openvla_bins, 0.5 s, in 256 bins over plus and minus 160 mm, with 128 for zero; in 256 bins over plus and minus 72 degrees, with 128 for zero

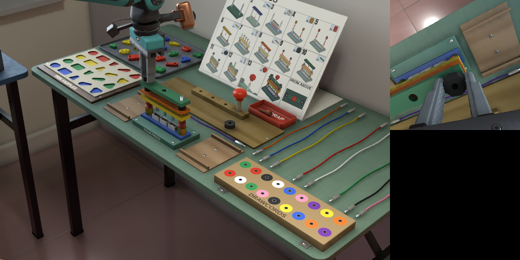R -123 -143 1527, -1 85 52, -48 -46 75, 28. Base. Camera 811, 1 -85 -52

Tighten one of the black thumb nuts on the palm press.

128 129 128 128 214 180 34 128 128 128
